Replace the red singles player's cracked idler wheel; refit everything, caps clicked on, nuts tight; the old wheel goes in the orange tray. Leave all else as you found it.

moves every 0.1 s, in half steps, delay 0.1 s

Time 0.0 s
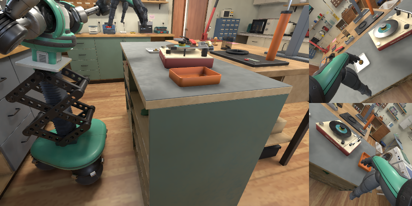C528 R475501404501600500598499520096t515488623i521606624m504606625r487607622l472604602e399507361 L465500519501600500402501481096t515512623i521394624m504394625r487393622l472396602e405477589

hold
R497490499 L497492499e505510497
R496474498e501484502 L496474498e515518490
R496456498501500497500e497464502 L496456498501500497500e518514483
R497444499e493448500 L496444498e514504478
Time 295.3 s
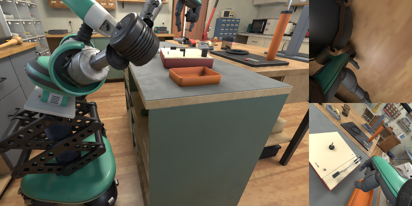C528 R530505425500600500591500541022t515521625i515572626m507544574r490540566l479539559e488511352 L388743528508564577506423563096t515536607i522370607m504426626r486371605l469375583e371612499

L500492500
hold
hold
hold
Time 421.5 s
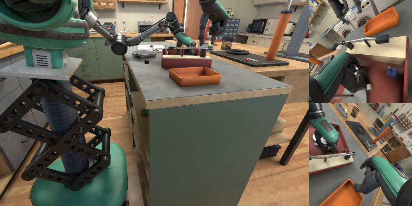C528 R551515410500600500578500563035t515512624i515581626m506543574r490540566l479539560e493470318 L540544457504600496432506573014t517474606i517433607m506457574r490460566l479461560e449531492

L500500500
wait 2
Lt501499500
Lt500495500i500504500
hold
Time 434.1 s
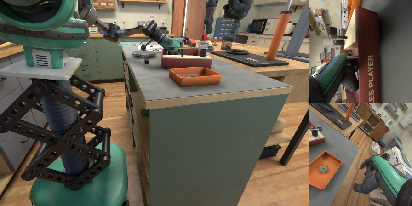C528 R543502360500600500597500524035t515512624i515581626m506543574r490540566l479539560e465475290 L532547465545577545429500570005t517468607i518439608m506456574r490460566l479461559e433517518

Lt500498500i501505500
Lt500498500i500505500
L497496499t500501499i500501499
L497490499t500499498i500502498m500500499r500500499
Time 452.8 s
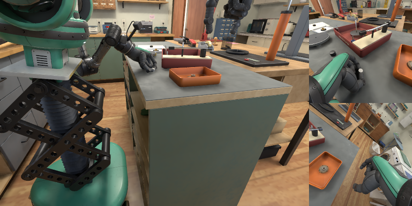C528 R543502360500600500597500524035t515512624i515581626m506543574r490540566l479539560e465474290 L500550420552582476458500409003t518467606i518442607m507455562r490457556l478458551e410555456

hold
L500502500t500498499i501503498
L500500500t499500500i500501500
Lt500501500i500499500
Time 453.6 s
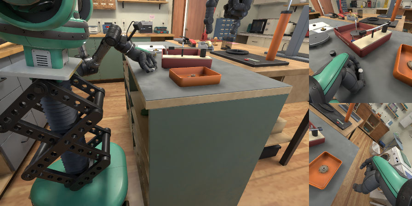C528 R543502360500600500597500524035t515512624i515581626m506543574r490540566l479539560e465474290 L500550420552582476458500409007t518469606i518440607m507455562r490457556l478458551e410555456

L500498500t499509502i499490500m500502507
L500496500t499508501i499491500m500501508r500502507l501502506
L500492500t498505499i500498500m500500506r500501504
L500486500i500501500m499500505l500500503
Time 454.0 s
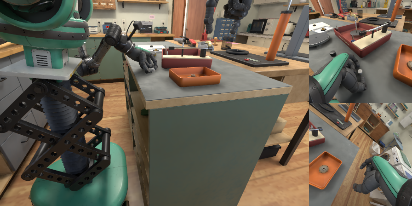C528 R543502360500600500597500524035t515512624i515581626m506543574r490540566l479539560e465474290 L500549420552582476458500409020t517478608i517429607m507457570r490459562l478460556e410555456

L500482500t500497499i500503500r500500502l500500502
L500478500t500495500r500500502
L500474500r500500502e516498499
L500476500t500498500r500500502l501500501e521498503
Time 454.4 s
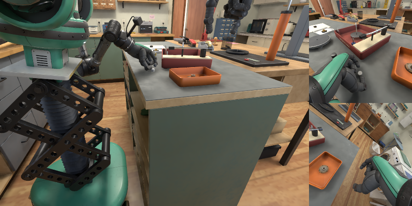C528 R543502360500600500597500524035t515512624i515581626m506543574r490540566l479539560e465474290 L500545420552582476458500409016t517475606i517432607m506457574r490459564l478461559e412555455

L500482500e522498507
L500490500e513498505
hold
hold
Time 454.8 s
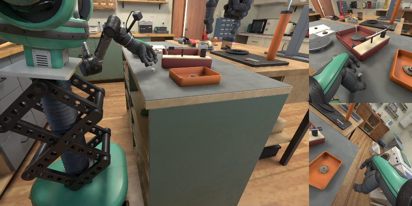C528 R543502360500600500597500524035t515512624i515581626m506543574r490540566l479539560e465474290 L500542420552582476458500409016t517475606i517432607m506457574r490459566l479461559e415554455

hold
hold
L500478507500502500500i500501500e520498508
L501460516501506502500t500497499i500503499m500500499r500500499l500500499e530496511
L503458547503516505500t501500500i500501500m500500501r500501500l500501500e522498529
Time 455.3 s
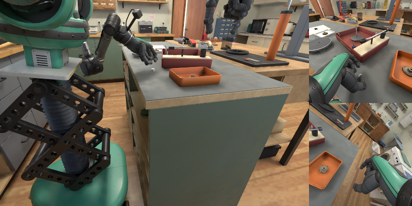C528 R543502360500600500597500524035t515512624i515581626m506543574r490540566l479539560e465474290 L500540421552582476457500410015t517475606i517432607m506457574r490459566l479461559e416554456

L504470577506528508500t500497499i500503499m501500500r500500499l500500499e507500556
L505482603508538512500t500500501i500499501m500499501r500500501l500500501e497498587
L506492612511542512500e483494596
L506498615511544512500m500500501e473490588
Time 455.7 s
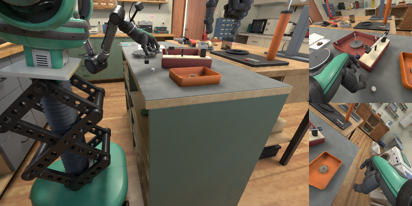C528 R543502360500600500597500524035t515512624i515581626m506543574r490540566l479539560e465474290 L501534437540586470439501421013t517473606i517433607m506457574r490460566l478461559e419554467

L505500613511544509500t500501500e469488579
L505496613513544508500e471484575
L505498613513544508500
L505498613514544507500
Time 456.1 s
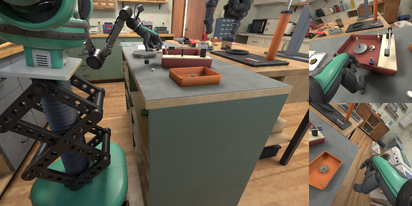C528 R543502360500600500597500524035t515512624i515581626m506543574r490540566l479539560e465475290 L501534461524592468417502444014t517474607i517432608m506457575r490460566l478461560e414551484

L505498613513544505500
L505498613514544503500
L503498611516544501500
L503498611516544501500
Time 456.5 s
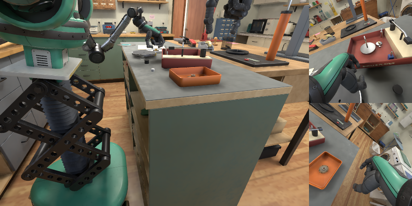C528 R543502360500600500597500524035t515512624i515581626m506543574r490540566l479539560e465474290 L502534484510596472404503474014t517474607i517432608m506457575r490460566l478461560e410545498

L503498611514544500500
L502498610515544497500
L502498610517542496500
L502498610517542496500
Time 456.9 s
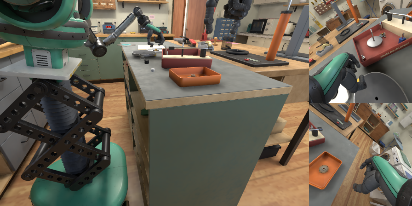C528 R543502360500600500597500524035t515512624i515581626m506543574r490540566l479539560e465474290 L503534508503598481400505506014t517474607i517432608m506457575r490460566l478461560e410538509

L501500611517544496500
L501500611515544494500
L501500608514542493500
L501506594512536492500
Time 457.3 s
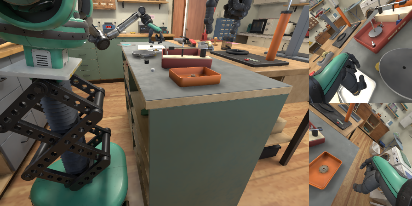C528 R543502360500600500597500524035t515512624i515581626m506543574r490540566l479539560e465474290 L503534531502600491407505537014t517474607i517432608m506457575r490460566l478461560e413528517

L499512573510530493500
L500520543507518495500
L499522520
L501516504502502499500
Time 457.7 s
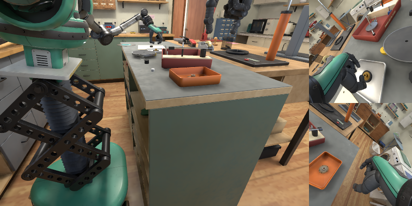C528 R543502360500600500597500524035t515512624i515581626m506543574r490540566l479539560e465474290 L503538545505600496416506553014t517474607i517432608m506457575r490460566l478461560e418521521

hold
hold
L499498498
hold
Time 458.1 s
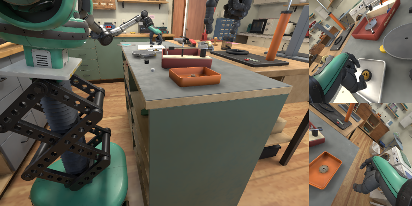C528 R543502360500600500597500524035t515512624i515581626m506543574r490540566l479539560e465474290 L504539545505600496416507554014t517474607i517432608m506457575r490460566l478461560e418522521

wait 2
L501514504
L502528506
L502536503
L501532502
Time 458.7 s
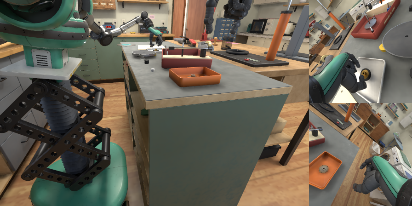C528 R543502360500600500597500524035t515512624i515581626m506543574r490540566l479539560e465474290 L504541546505600496416507553014t517474607i517432608m506457575r490460566l478461560e417522521

L501524502
L500516500
hold
L500502500
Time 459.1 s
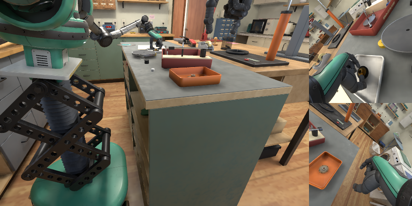C528 R543502360500600500597500524035t515512624i515581626m506543574r490540566l479539560e465474290 L504547546505600496416506553014t517474607i517432608m506457575r490460566l478461560e417524520

hold
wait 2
Lt501495500i501505500
hold
Li500505500
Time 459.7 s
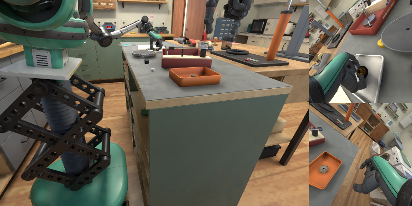C528 R543502360500600500597500524035t515512624i515581626m506543574r490540566l479539560e465474290 L504547546505600496416506553011t517472607i518435608m506457575r490460566l478461560e417524520

Li500505500
Lt500499500i500505500
Lt500498500i501505500
Lt500501499i500501499
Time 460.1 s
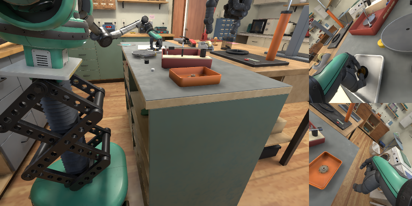C528 R543502360500600500597500524035t515512624i515581626m506543574r490540566l479539560e465474290 L504547546505600496416506553005t518469607i518440609m506457575r490460566l478461560e417524520

Lt500497498i501503498m500500498r500500498l501500498
Lt500494497i501506496m500500497r500500497l501500497
Lt501493497i501507496m500500497r500500497
L499496498t501493497i501508496m500500497r500500497l501500497
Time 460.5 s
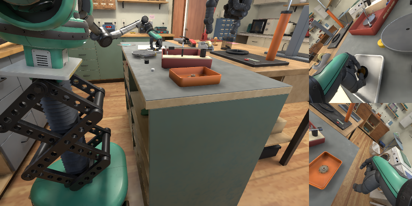C528 R543502360500600500597500524035t515512624i515581626m506543574r490540566l479539560e465474290 L504547546505600496416506553004t518468606i518441608m506457572r490460564l479461558e417524520

L499490498m500500497r500500497
L500484500m500500497r500500497l501500498
L500480500m500500497r500500497l500500498
L500478500
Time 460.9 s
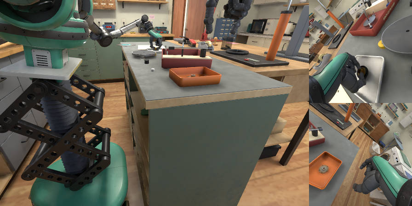C528 R543502360500600500597500524035t515512624i515581626m506543574r490540566l479539560e465474290 L504545546505600496416506553003t519467606i518441608m506457569r490460561l479461555e417524520

L500478500m500500497r500499497l500500498
L500484500
L500492500t499494497m500500497l500499498
hold
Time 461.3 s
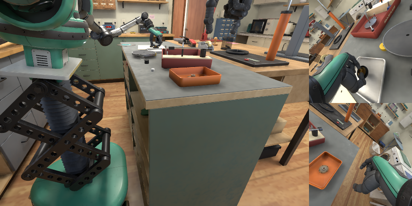C528 R543502360500600500597500524035t515512624i515581626m506543574r490540566l479539560e465474290 L504541546505600496416506553003t519467606i518441608m507457565r490459558l479461553e418522521

L498498501m500499498r499499499l500499499
hold
hold
R492504510t500503500i500497500 L501480497i502509496m500499499r500498499l500499499
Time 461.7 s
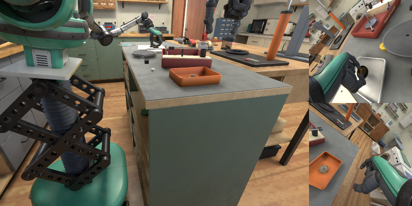C528 R543502360500600500597500524035t515512624i515581626m506543574r490540566l479539560e465474290 L504541546505600496416506553003t518467606i518441608m507456563r490458557l478459551e418522521

R483510521500498500500t500508500i500492500 L502458496
R473516535502496499500t500512500i500488500 L504432488
R467522544502494499500t500511500i500489500 L509418474500502500500
R460526554500492500500t500504499i500495499 L519416453500504500500
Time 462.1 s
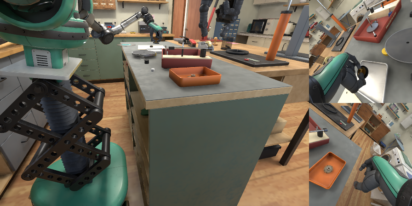C528 R538506367501600500596499526018t515523625i515570626m506543574r490540566l479539560e466475290 L505529543505600497416506554004t518467606i519441608m506455562r490457556l478459551e420518522

R454530560500492500500t500499500i500497500 L527428433500506500500
R452530564499492498500t500499500i500498500 L535450416500508500500e541500486
R452530564502492499500t501506499i501492498m500500499r500500499l500500499e525492515 L539470405500508500500
R452530564502492499500t500501500i500499500m500500501r500500501l500499500e527490518 L541486400500508500500
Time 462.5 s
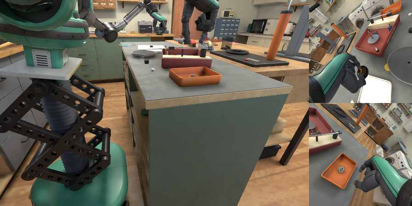C528 R528512380501600500595499532015t515525624i516565625m506543574r490540566l479539559e470474293 L512518527505600497419506558004t518467606i519441608m506455562r490457556l478459551e428517520

R452530564502492499500t500503500i500498500r500500501e530488523 L541496397500508500500
R452532564500492500500t500507499i500494499m500500498r500500498l500500499 L541500397498510501500
R452530564500492500500t500500501i499502500m500501500r500500499l500501500 L541500400498510501500
R452532564500492500500t500498501 L541500400499508498500
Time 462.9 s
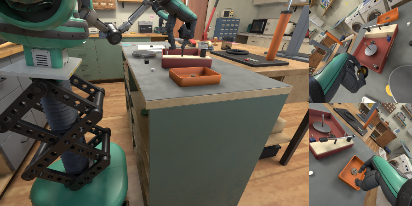C528 R520518392502600500593498537007t515530624i516561624m507543573r490540565l478539559e475472297 L519517508504600496422506563004t518467606i519441608m506455562r490457556l478459551e434519516

R452530564502492499500r500500501l500500501 L539500398499508498500
R452530564502492499500t500499500e544488550 L541498397499508498500
R452530564502492499500 L542498399500508500500
R454532563500492500500 L541500400500508500500
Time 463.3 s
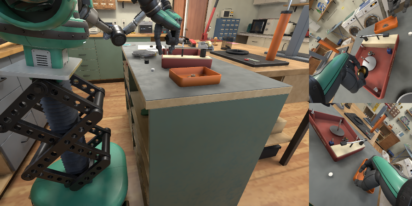C528 R510524405503600501591497542014t515526625i515567625m507544574r490540566l478539560e484471306 L528517487504600496426506567004t518467606i519441608m506455562r490457556l478459551e443521509

R455530562500492500500 L541500400499510498500
R458528555501492497500 L541504400499508498500
R466526545501494497500 L537510405500508500500
R477528530 L527528426500506500500
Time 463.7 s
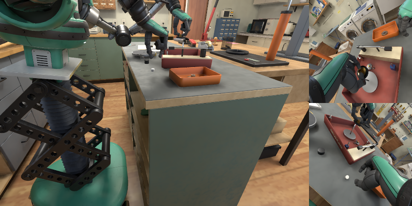C528 R500531418503600501588496547014t515527625i515567625m507544574r490540566l478539560e493471319 L536518466504600495430506571004t518467606i519441608m506455562r490457556l478459551e452520500

R489528515 L518542452
R495522503e505506507 L509542477499502498500
R498516501e502502499 L503528493
L499516498
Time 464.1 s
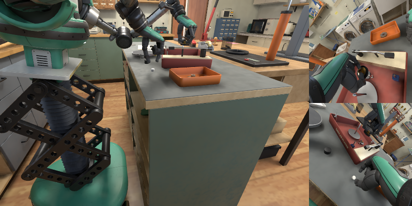C528 R498536421503600502588496548014t515527625i515567625m507544574r490540566l478539560e497473325 L540526457504600495432506573004t518467606i519441608m506455562r490457556l478459551e455522495

R500502500
hold
hold
hold
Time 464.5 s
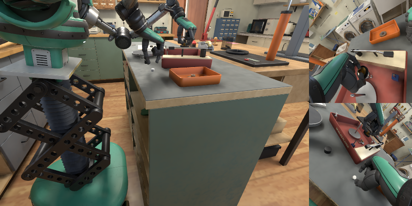C528 R498537421503600502588496548014t515527625i515567625m507544574r490540566l478539560e497473325 L540527457504600495432506573004t518467606i519441608m506455562r490457556l478459551e454523495

L498512501501500497500
L500524500502500496500
L500532500502500496500
L501530502501500494500
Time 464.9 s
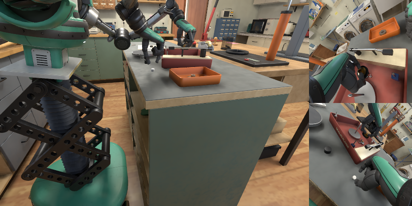C528 R498537421503600502588496548014t515527625i515567625m507544574r490540566l478539560e497473325 L540530457506600496433507573004t518467606i519441608m506455562r490457556l478459551e453524495

L500530500
L500524500501500497500
L499518498
L500510500
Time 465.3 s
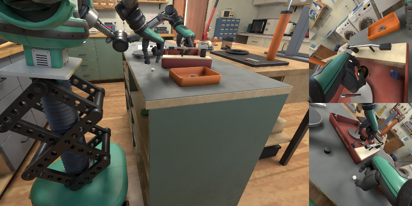C528 R498537421503600502588496548014t515527625i515567625m507544574r490540566l478539560e496473325 L540536457508600497433508573004t518467606i519441608m506455562r490457556l478459551e450527495

L500508500
L500508500
L500508500
L500506500
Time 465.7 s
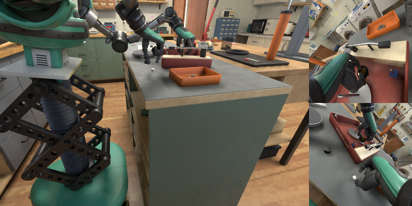C528 R498537421503600502588496548014t515527625i515567625m507544574r490540566l478539560e496473325 L540538457508600497433508574004t518467606i519441608m506455562r490457556l478459551e449528495

hold
hold
hold
L500506500
L500512500
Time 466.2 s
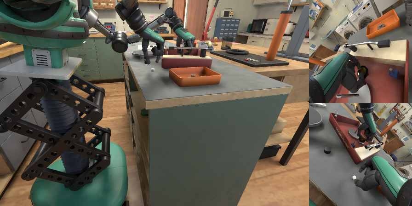C528 R498537421503600502588496548014t515527625i515567625m507544574r490540566l478539560e496473325 L540538457508600497433508574004t518467606i519441608m506455562r490457556l478459551e449528495

L498518501
L498516501
L499514498
L499512498
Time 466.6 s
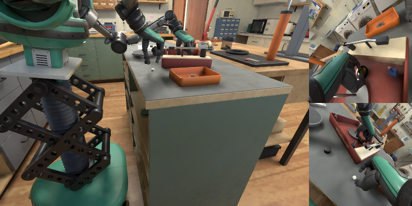C528 R498537421503600502588496548014t515527625i515567625m507544574r490540566l478539560e496473325 L540542457508600497433508574004t518467606i519441608m506455562r490457556l478459551e448529495

L500510500
L500508500
hold
hold
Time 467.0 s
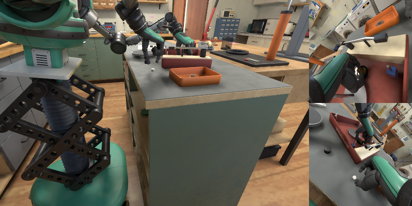C528 R498537421503600502588496548014t515527625i515567625m507544574r490540566l478539560e496473325 L540544457508600497433508574004t518467606i519441608m506455562r490457556l478459551e447530495

R502516499 Lt501494498i501509495
R503532498
R502538496
R502536496
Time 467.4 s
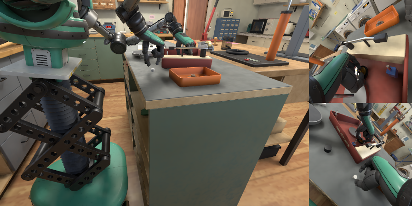C528 R499540420503600502588496548014t515527625i515567625m507544574r490540566l478539560e497475325 L540544457508600497433508574004t518467606i518441608m506455562r490457556l478459551e447530495

R502526499
R502518499
R500510500
hold
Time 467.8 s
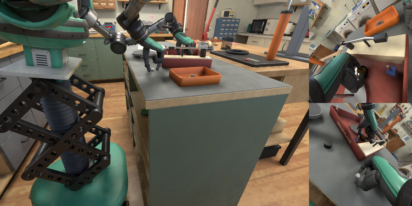C528 R499545420503600502588496548014t515526624i515567625m507544574r490540566l478539560e497478326 L540544457508600497433508574004t519467606i518442608m506455562r490457556l478459551e447530495

hold
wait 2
R502506499t500505500i500496500
R502502499
Rt500505500i500495500
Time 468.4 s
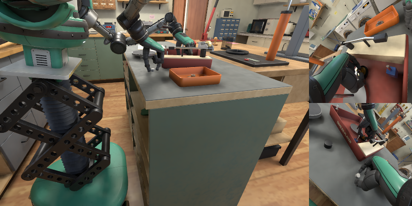C528 R499545420503600502588497548013t515527625i515565625m507544574r490540566l478539560e497478326 L540544457508600497433508573004t519467606i518442608m506455562r490457556l478459551e447530494

Rt500506500i500495500
Rt500505500i500495500
R500502500t501506500i501495500
R500498500t501507499i501495500
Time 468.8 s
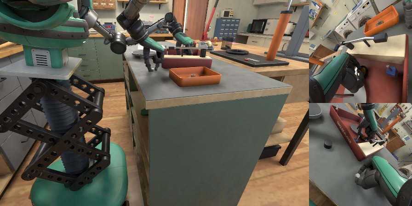C528 R499545420503600502588496548006t515531625i516559626m507544574r490540566l478539560e497478325 L540544457508600497433508574004t519467606i518442608m506455562r490457556l478459551e447530494

R500492500t500504499i500499500e501488497
R500482500500498500500t501507498i501494498m500499499r500500499l501500499
R500478500t501510497i502489496m500500497r500500497l501500497
R500476500500500500500t500506498i501493497
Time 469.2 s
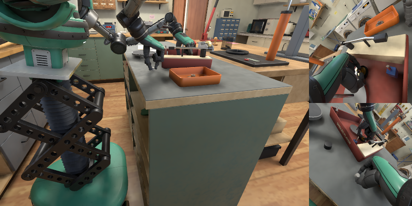C528 R499542420503600502587496548002t515533625i516558626m507544573r490540565l479539558e497476325 L540544457508600497433508574004t519467606i518442608m506455562r490457556l478459551e447530495

R500480500m500500497r500500497l501500497
R501486502m500500497r500500497l500500498
Rt501507498m500500497l500500498
hold
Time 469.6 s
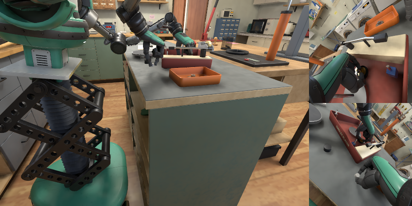C528 R499539420503600502588496548003t515533624i516557625m507544570r490540561l479539556e496475325 L540544457508600497433508574004t519467606i518442608m506455562r490457556l478459551e447530495

Ri501495499m500500497r500501498l500501498
R500502500
R500512500
R499522498
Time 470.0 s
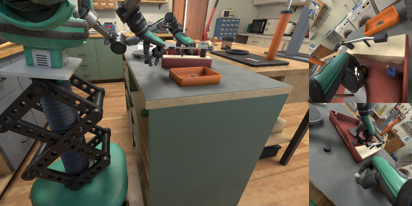C528 R499539420503600502588496548002t515534624i516558625m507544567r490541559l479540553e496475325 L540544457508600497433508574004t519467606i518442608m506455562r490457556l478459551e447530495

R499524498
R500520500
R500516500
R500510500
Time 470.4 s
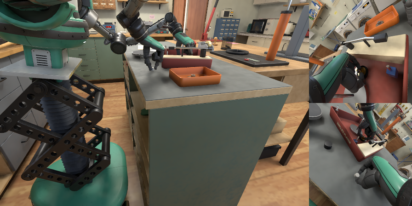C528 R499544420503600502588496548002t515534624i516558625m507544566r490541559l478540553e497477325 L540544457508600497433508574004t519467606i518442608m506455562r490457556l478459551e447530495

R500504500
hold
hold
R500504500
hold
